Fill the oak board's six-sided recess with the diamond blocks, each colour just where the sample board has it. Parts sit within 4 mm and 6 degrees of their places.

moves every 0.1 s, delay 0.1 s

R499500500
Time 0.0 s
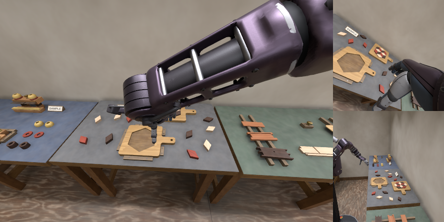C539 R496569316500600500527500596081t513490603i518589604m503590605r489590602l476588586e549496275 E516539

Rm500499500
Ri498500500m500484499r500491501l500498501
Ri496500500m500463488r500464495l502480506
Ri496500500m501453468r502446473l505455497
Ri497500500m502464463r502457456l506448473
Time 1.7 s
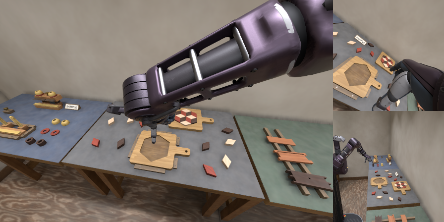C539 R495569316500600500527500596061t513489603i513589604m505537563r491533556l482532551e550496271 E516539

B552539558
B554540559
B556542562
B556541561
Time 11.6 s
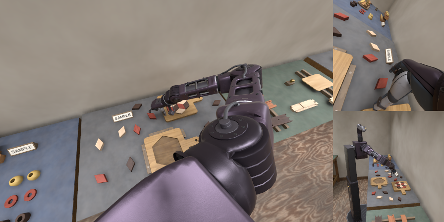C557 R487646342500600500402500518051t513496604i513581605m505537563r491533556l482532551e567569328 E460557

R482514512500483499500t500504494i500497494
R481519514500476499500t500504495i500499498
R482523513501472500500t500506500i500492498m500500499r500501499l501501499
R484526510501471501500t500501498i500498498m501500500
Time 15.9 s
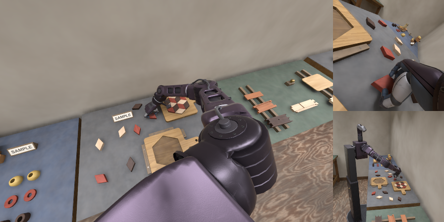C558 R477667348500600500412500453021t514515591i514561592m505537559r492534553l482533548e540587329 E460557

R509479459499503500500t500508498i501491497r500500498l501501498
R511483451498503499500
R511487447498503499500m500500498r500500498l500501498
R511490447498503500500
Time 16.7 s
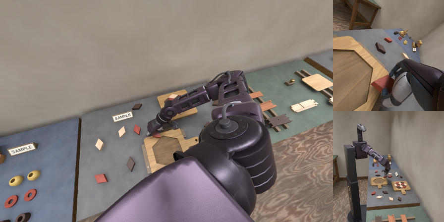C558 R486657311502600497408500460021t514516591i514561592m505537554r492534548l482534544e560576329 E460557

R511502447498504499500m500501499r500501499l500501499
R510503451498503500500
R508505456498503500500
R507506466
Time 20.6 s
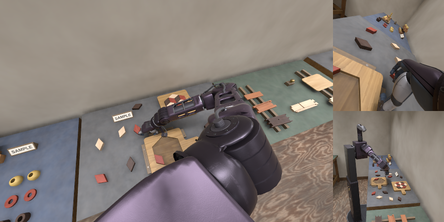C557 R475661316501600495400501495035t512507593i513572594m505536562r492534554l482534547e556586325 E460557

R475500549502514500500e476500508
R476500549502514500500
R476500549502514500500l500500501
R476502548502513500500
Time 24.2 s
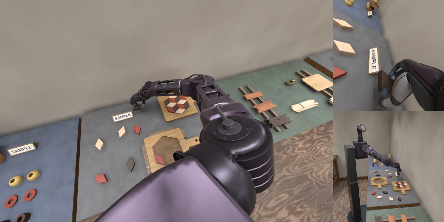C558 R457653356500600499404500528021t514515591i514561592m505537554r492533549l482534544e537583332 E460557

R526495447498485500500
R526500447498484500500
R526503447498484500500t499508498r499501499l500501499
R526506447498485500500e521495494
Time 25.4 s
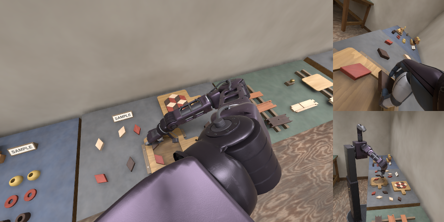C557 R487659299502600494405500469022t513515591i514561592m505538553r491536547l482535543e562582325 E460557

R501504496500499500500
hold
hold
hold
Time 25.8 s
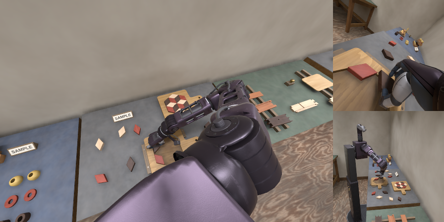C557 R488661297502600494406500467022t513515591i514561592m505538553r491536547l482535543e562583324 E460557

R499507499
R500514499
R499515498
R498512498
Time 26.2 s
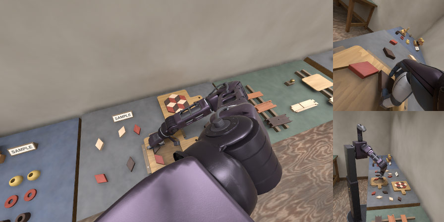C557 R488665297502600494406500467022t513515591i514561592m505538553r491536547l482535543e561584324 E460557

R497508499
R495504498
hold
hold
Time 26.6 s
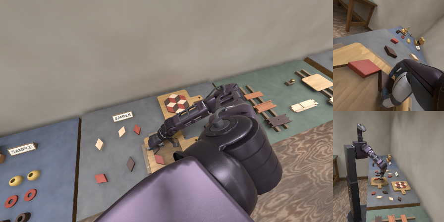C557 R487668297503600494406500467022t513515591i514561592m505538553r491536547l482535543e560586323 E460557

hold
R499501499t500504499i501496499
R498500499t500499500i500499500
R496496500t500498500i500502500
R491492500t499496500i499505500
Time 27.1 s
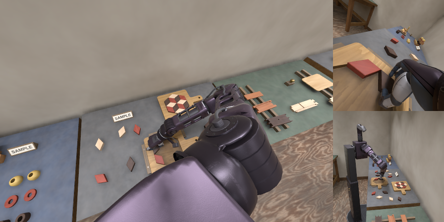C557 R486668297503600494406500467022t513515591i514561592m505538553r491536547l482535543e559587323 E460557

R479489501501502500500t499492502i499511502m500499502r500500501l500500501
R466488501501504500500t498491503m500499505r500497503l501497503
R452489502501506501500t498494502m500499506r500498505l500499503
R439491502501508501500m500499506r500499503l500498505
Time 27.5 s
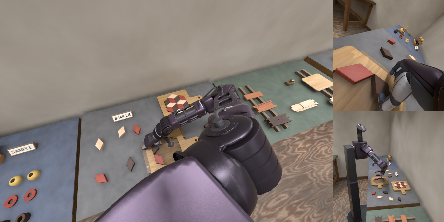C557 R480664297503600494405501469039t516502594i513570594m505537555r492535548l482535544e555588324 E460557

R430496502501510502500t494511499m500500504r500500502
R493502501500500499500t491515500i500502502m500500503r500501503l501499503 B500500500
R525502502t495507500
Rt499502500r500501503l501500501
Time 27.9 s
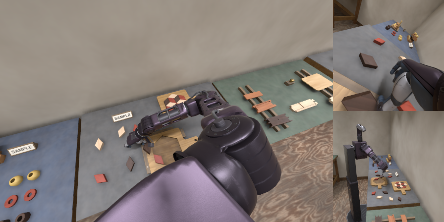C557 R465661298505600496403504477039t513503595i513572594m505537561r492534552l482533548e546594324 E460557

Rr500500502l500500501
R500500498t501499500
Rr500499501
hold
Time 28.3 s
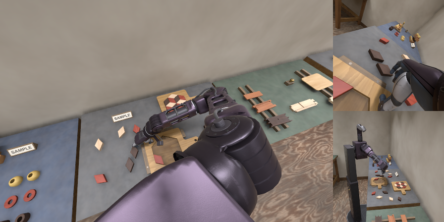C557 R470660299505600496403503475037t512505595i513574596m505536562r492534555l482532550e549591324 E460557

hold
hold
R499497499t500502500i500498500
R496494497500501500500t500505500i500495500m500500499r500500499l500500499
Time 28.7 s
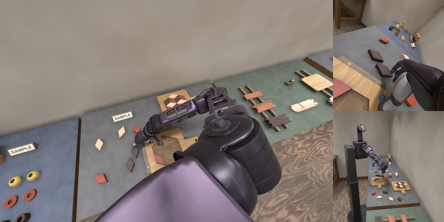C557 R471660299505600495403503475038t512505595i513574596m505536562r492534556l482532550e550591324 E460557

R489493494500504500500t500501500i500499500m501500500r500500499l501500500
R482496491501509501500t500503500i500497500m500500499
R476501488502517502500t501506500i501495499m500500497r500500498l501501498
R473507486503523502500t501507500i501493499r500500497l500500498
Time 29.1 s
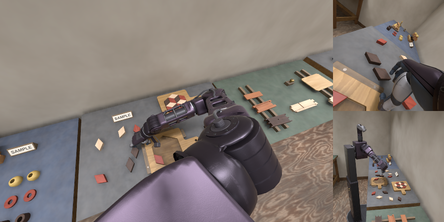C557 R467658297504600496402503480034t512508595i513571596m505537562r492534555l482532550e548594323 E460557

R475512488503524502500t501506499m500500497l500500498
R480515491503521501500t499495498i499505499m500500503r500500502l500500502
R488514494502516501500t499495500i499505500m500500503
R494511496502511501500t500499500i500500499m500500501r500501500l500501500
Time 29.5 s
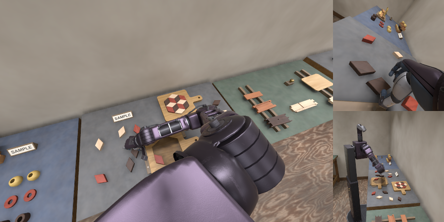C557 R457662293501600498401501511025t513513594i513565595m505536559r492533553l482533548e543607312 E460557

R498507499t500497499i500503499m500500501r500500501l500500501
R499504499501502500500
hold
hold
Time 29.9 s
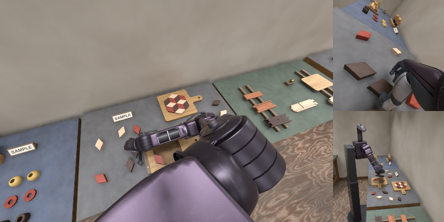C557 R456665292500600500402500521032t513508593i513570594m505536562r492534555l482533550e543611307 E460557

hold
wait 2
R499501499
hold
hold
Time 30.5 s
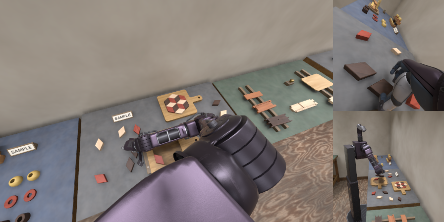C557 R456666292500600500402500521034t513507593i513572594m505536562r492534555l482533550e542611306 E460557

hold
R502508500t500506498i500495498
R504515501
R504514500
R501508500t501503499i501496499
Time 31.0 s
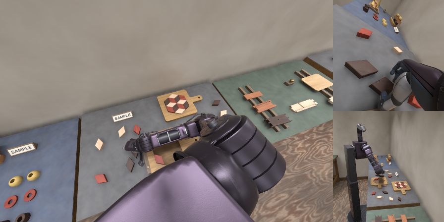C557 R457669292500600500402500521028t513511592i513568592m505536562r492534555l482533550e543611306 E460557

Rt501505500i501495500
Rt501504500i501495500
Ri500495500
Rt500498499i500499499
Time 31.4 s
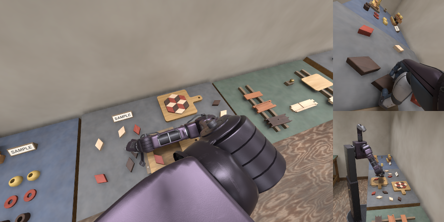C557 R457671292500600500402500521021t514516591i514563592m505536562r492534555l482533550e543612305 E460557

Rt499501499i500497499m500500499r500500499l500500499
Rt500502499m500500498r500500498l500500498
Rt500503499i500496499m500500497r500500497
R500499499t501504499i501495499m500500497l501500498
R500495499t500505499i501494499m500500497r500500498l501500498
R501490500i501493498m500500497r500500498
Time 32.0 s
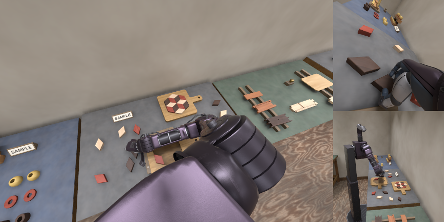C557 R457670292500600500402500521021t514516590i514562591m505536559r492533553l482533548e543612305 E460557

R504481501500503500500t500506499i501492498r500500498l500500498e505493507
R509473501499507500500t500507498m500500497r500500498l500500498
R521470503498513500500
R533473505497517501500i501492497m500500498r500501498l500501498
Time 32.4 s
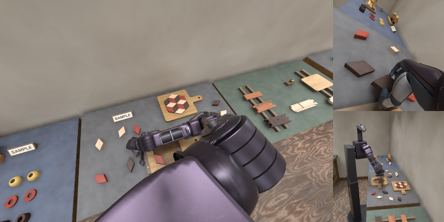C557 R460662293500600499404500527021t514515591i514561592m505537555r492533550l482533545e546610307 E460557

R543483507497520501500
R545494508498520501500m500501499r500501498
R542504507498518501500
R535509506498516501500
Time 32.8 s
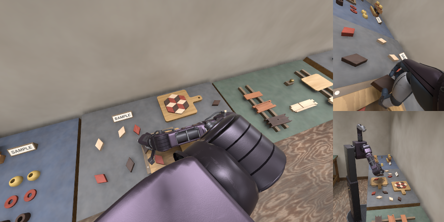C557 R477656296497600496415500552021t514516591i514561592m505537554r492534548l482534544e561605305 E460557

R523511504499512500500
R514511502500508500500m500500499r499501499l500501499
R506508500500504500500
R501505500
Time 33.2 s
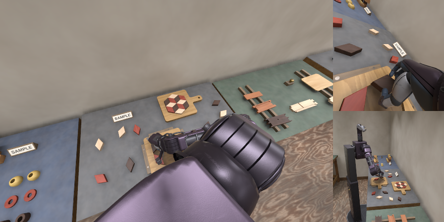C557 R486661298495600495423500564021t514516591i514561592m505537553r492535547l482534543e570602300 E460557

R499502500
hold
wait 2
R501501500
R502503500499499501500
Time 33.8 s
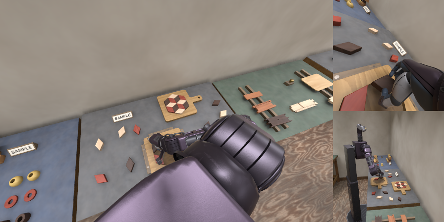C557 R486661298495600495424500565021t514516591i514561592m505537553r491535547l482535543e570603300 E460557

R502508500
R500512500
R498513499
R498512499e496503500
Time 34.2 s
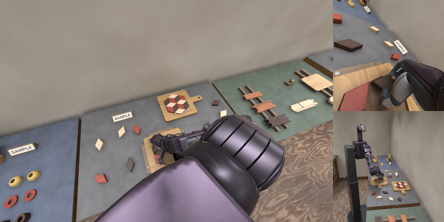C557 R487665298495600494423500564021t514516591i514561592m505537553r491535547l482535543e571602299 E460557

R496508498
R495503499
R496501499
hold
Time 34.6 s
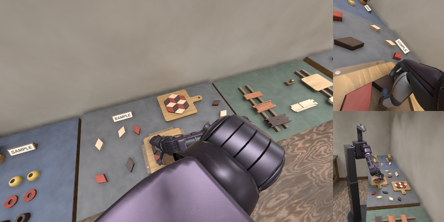C557 R486668298495600494423500564021t514516591i514561592m505537553r491535547l482535543e569604299 E460557

hold
hold
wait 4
R498501501t500504499i501496499
R498500501t500501500i500499500
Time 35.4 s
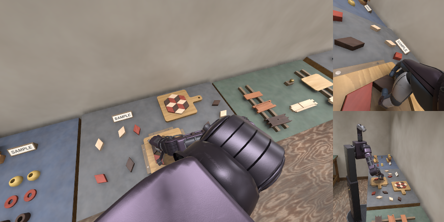C557 R485668298495600494423500564021t514516591i514561592m505537553r491535547l482535543e569604299 E460557

R499495500t500498500i500502500
R498489500t499496500i499505500
R492487500500499499500t499492502i499511502m500499502r500500501l500500501
R483487500500498500500t499493502i499509502m500500505r500498503l501498502
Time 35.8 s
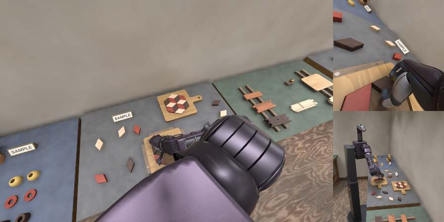C557 R485666298495600494423500564024t513514591i514563592m505537553r491535547l482535543e569603299 E460557

R469490501501495500500m500500505r500499505l500498504
R458492502501492499500i500501500m500500505l500499503
R449494502501490499500m500500505r500500502l500500502
R445495502501489499500r500500502l501500501
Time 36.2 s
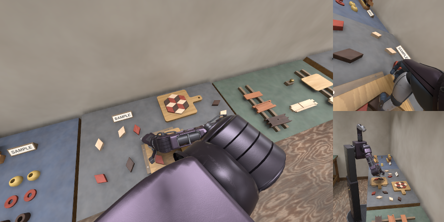C557 R474662298496600494419500559035t513507593i513572594m505537558r491534551l482533546e560607302 E460557

R443497502501489499500m500500503l501500501
R443498503502489499500r500500502l500500501
R443499503502489499500r500500502l500500501e447501511
R443500502502488500500l500500501
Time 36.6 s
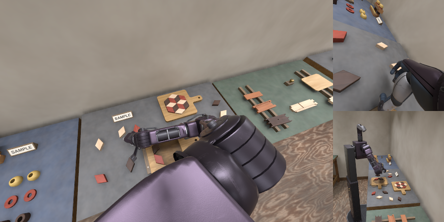C557 R452660299498600496411500546035t512507593i513572594m505537562r491534553l482533548e540612305 E460557

R444501502501488500500r500500502l500500501
R444502502501488500500r500500501l500500501
R445503502501489500500
R446504502502489500500l501500501
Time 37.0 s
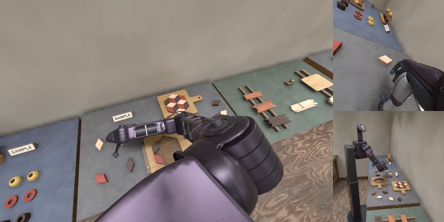C557 R430661300500600497405500531035t512507593i513572594m505537562r492534555l482533549e518611307 E460557

R451505501502490500500
R457506501502491500500
R470507500501494500500
R481506500501496501500
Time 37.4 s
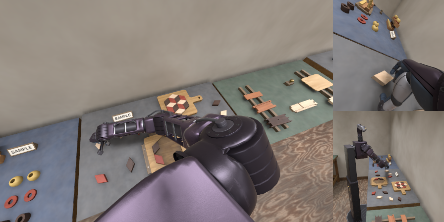C557 R410663301501600499401501516035t512507593i513572594m505537562r492534555l482533550e498605305 E460557

R492505500
R497503500500499500500
hold
hold
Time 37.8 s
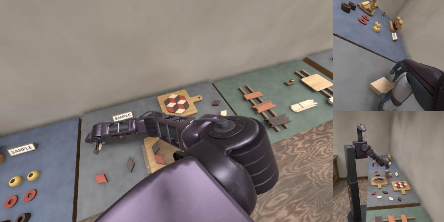C557 R404666301500600500401500512035t512507593i513572594m505537562r492534555l482533550e492603302 E460557

hold
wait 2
R501500498
hold
hold
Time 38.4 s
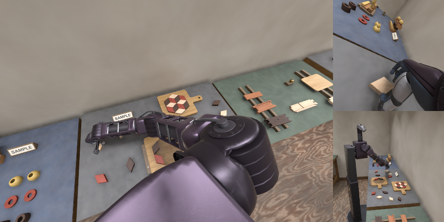C557 R405666301500600500401500512035t512507593i513572594m505537562r492534555l482533550e492603302 E460557

hold
R501508499t501506498i501495498
R501516499501501500500
R500515499i500496498
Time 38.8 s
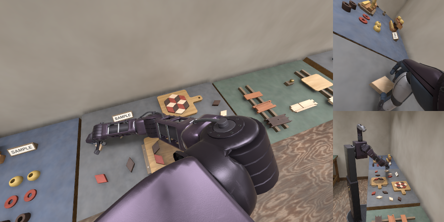C557 R405668301501600500401501513031t513510592i513569592m505537562r492534555l482533550e492603302 E460557

R499508499500501501500t500502499i500495500
Rt500505499i500495500
Ri500495500
Ri501495500
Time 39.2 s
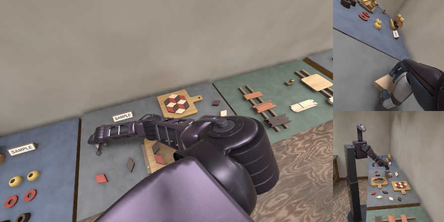C557 R405671301500600500401500514023t513515591i513563592m505537562r492534555l482533550e491604300 E460557

Rt500498500i500499500
Rt500501500i500497499m500500499r500500499
Rt500502499i500496498m500500497r500500498l500500498
Rt500503499i501495498r500500497
R501499499t500504499m500500497l500500498
R502495499t500505499i501494498m500500497r500500498l500500498
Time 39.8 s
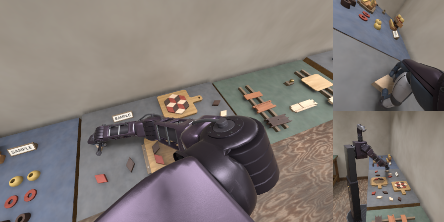C557 R405671301500600500401500514021t513515591i514561591m505537560r492534554l482533548e491604300 E460557

R505489499500499500500i501493498r500500498
R515483498500495500500t500507498i501492498m500500497r500500498l501501498
R527479496500489500500
R541480494499481500500i501491498m500500498r500500498l500501498e541494535
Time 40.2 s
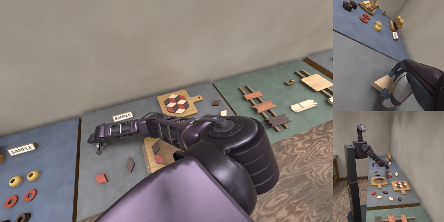C557 R407667301500600500401500511021t513515591i514561592m505537557r492534551l482533546e495605303 E460557

R552483493499475499500i501491497m500500498r500500498e546487539
R558487493498472499500
R559490492498471499500m500501498r500501498l500501498
R559492492498470499500
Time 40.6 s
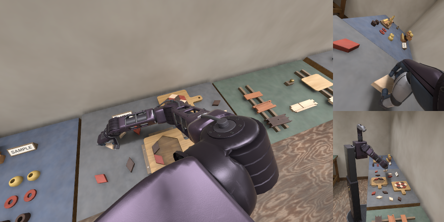C557 R426660299500600499402500480021t513516591i514561592m505537554r492534549l482534544e512601317 E460557

R558495492498471499500
R558497492498471499500
R559498492499471499500r500501499
R559499492499470499500
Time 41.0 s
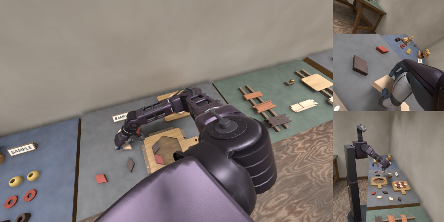C557 R450658296501600498418500443022t513516591i514561592m505538553r492535548l482535543e528593326 E460557

R559500492499470498500
R558502492499471498500
R558503492499471498500
R553505493499473498500
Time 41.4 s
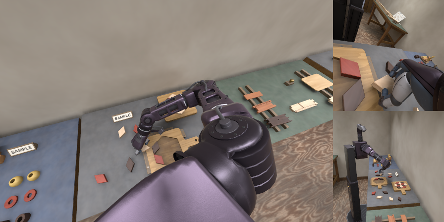C557 R474658294504600498447501415022t513516591i514561592m505538553r492535547l482535543e541587329 E460557

R545506494499477498500
R532507496499483498500
R521506497500488499500
R510505498500494499500
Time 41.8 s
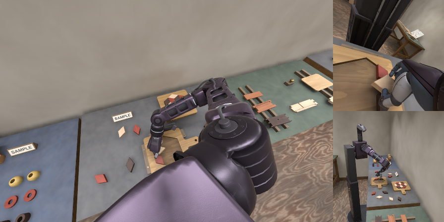C557 R493660292506600498476500403022t513516591i514561592m505538553r492535547l482535543e548584329 E460557

R504503498
hold
hold
hold
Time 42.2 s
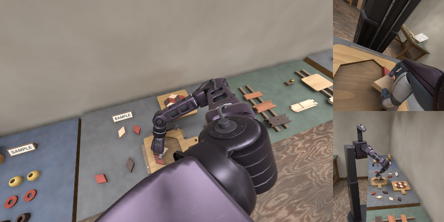C557 R496661291507600499482500402022t513516591i514561592m505538553r492535547l482535543e549585328 E460557

hold
R499500500
R498500500
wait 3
R500507499500500501500
